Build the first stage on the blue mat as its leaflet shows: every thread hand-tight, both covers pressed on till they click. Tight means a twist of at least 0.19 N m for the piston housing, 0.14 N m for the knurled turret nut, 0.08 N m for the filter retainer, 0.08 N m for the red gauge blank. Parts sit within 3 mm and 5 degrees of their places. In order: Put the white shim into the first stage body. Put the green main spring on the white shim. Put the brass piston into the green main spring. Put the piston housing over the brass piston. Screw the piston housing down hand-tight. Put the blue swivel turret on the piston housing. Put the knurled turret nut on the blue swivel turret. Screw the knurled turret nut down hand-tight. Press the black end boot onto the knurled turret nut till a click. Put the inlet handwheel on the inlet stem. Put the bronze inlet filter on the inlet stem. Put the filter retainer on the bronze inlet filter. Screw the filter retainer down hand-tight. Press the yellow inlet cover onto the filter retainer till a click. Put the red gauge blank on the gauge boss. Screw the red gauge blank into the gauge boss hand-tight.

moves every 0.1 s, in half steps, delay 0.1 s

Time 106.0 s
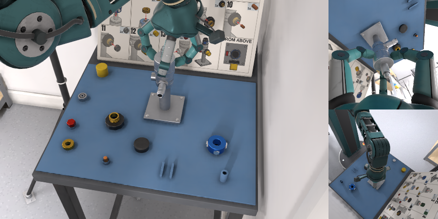C548 R500618384477597492408475470040t500470637i523513635m475514636e456556332

R500498500500596500500
R502498501499596502500
R502498501499596502500
R502498501500596500500
R503498500500596500500
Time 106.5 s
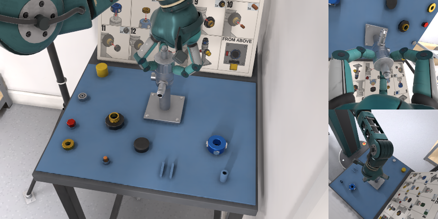C548 R499618385479597513418476552040t500470637i522513635m475514636e457552334

R503498500500596503500
R503498500500596503500
R503498500502596501500
R503498500502596501500
R504498498502596501500
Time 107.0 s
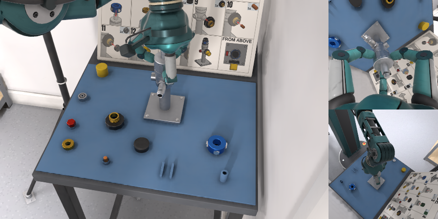C548 R500618386497597524488476596040t500470637i522513635m475514636e460548337

R504498498502590501500
R502498497502556501500
R502498497503522502500
hold
hold
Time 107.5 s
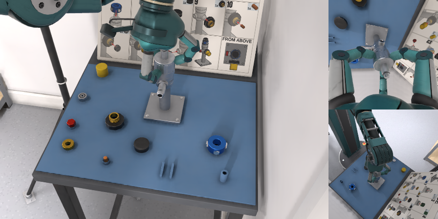C548 R500618386511597521546476585040t500470637i522513635m475514636e462546337

Rt500508496i490494494m512493493
R502498497501498498500t500503499i496498498m505497498
Rt500499500i500500501m500500501
R502498497503490500500t500498500i501500500m499501500
R502500497502454501500t500497500i501500500m498501500
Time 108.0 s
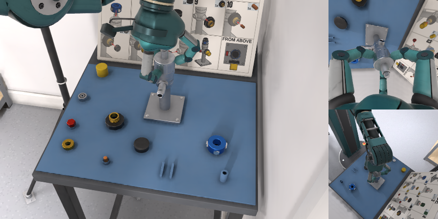C548 R500618386511597521545476586042t500469637i524514636m475515637e462546337

R501502498502416501500t500497500i501501499m498501499
R500500500500396500500t500496502i503502501m497502502
R500500500500390500500t500498502i504502502
R498500499500390500500i504502502m498501502
R497500500500392500500t500501500i502501501
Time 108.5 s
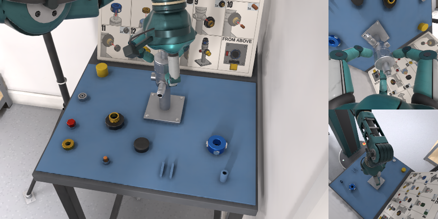C548 R500618385489597522459475588051t500465639i529517638m471517638e460549336

R499500502500392500500
R500500500500392500500
R500500500501390498500
R498502499501392498500
R498500499500392500500
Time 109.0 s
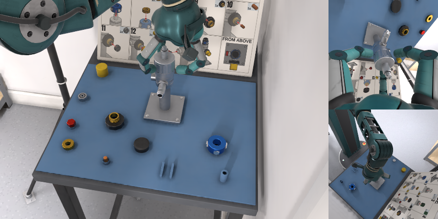C548 R500618385476597505405475521051t500466639i530517639m471517639e457553334

R498500499500398500500
R500500500501436498500
R501500498
hold
hold
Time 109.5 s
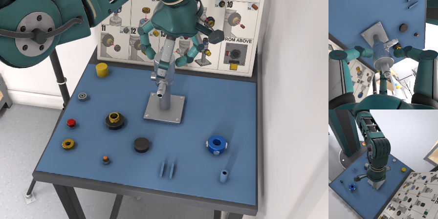C548 R500618385478597490410476465051t500466639i530517639m471517639e456556332

Rt500503498i497498498m502499498
Rt500506498i495497498m504498498
Rt500505498
Ri497498499m503498499
Rt500496501i495497499m501499499
R500500500500502500500
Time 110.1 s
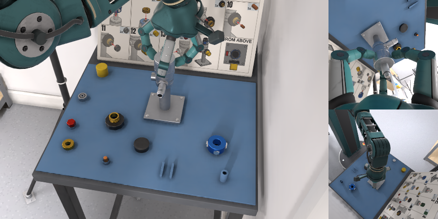C548 R500618385478597491409476465043t500471637i525515637m474515637e456556332

R500500500500510500500t500498500i500500499
R500498500500522500500t500505498i494497497m507496497
R500500500500554500500t500510495i488493492m514492492
R502500501500584500500t500513494i484491490m517490489
R502498501500598500500t500511495
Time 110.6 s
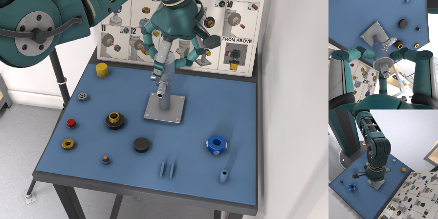C548 R499618385476597498403476493039t500470636i522513635m476514636e456555332

R502498501500600500500i486492491m516491490
R502498501499602502500
R503498500499602502500
R503498500500602503500
R503498500502600501500
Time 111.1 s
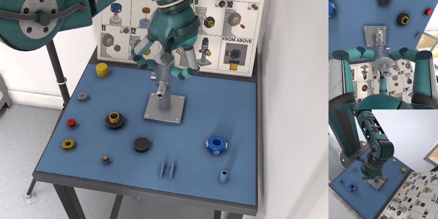C548 R499618385483597517430476567039t500470636i522513635m476514636e458551335

R503498500502600501500
R504498498500602503500
R504498498500604503500
R502498497500598503500
R502498497502572501500
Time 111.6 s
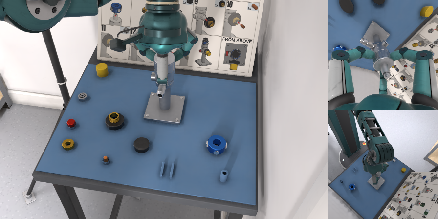C548 R500618386506597523520476595039t500470637i522513635m476514637e461546338

R501498496502540504500
R500498497503520502500
hold
hold
Rt500508496i488493494m512493493
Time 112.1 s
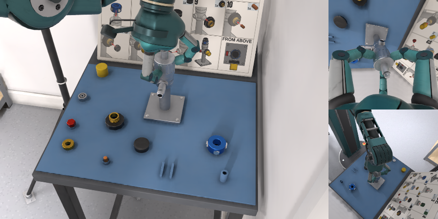C548 R500618386511597522544476586038t500471637i523513635m477513636e461546337

Rt500503499i496497498m504498498
Rt500499500i500500501m500500501
R501498496502502501500i501500500m499500500
Rt500498500i501501500m499501500
R501500498t500497500i501501499m498501499
Rt500495502i504502502m495503502
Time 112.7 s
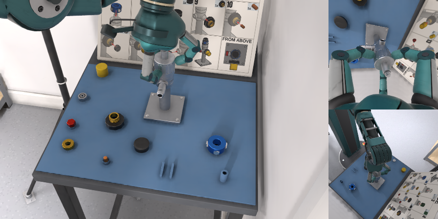C548 R500618385511597522545475586043t500469637i525515637m475514637e461547337

R500500500500500500500t500496503i505503504m495503503
Ri505503505
R499496502500496503500i502501503m498501502
R499486502499492507500i500500501
R502476501500486513500i499500499
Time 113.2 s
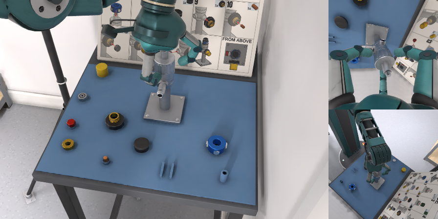C548 R501618385510597522544476586054t500464640i531518641m470517640e462546337

R503468500500482516500
R507466501500478513500t500500501
R516470505502478501500
R528470507503472490500
R540470501505458481500
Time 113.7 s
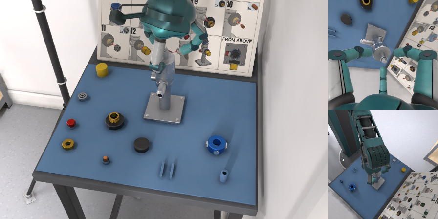C548 R503609386498597523528478593054t500465641i530518640m469518641e467538340

R546470493507446478500
R547472479507442478500
R544478466508440481500
R542484454507438485500
R537490447503436487500
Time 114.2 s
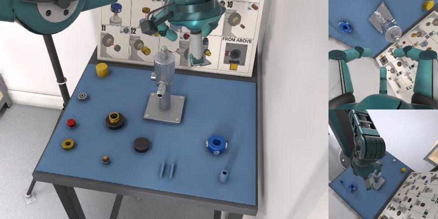C548 R514603383503595530481471594054t500465641i530518640m469518641e465547333

R532496444500436487500
R526504444498436486500
R522514446494436485500
R518524451490436484500
R519534454484438485500
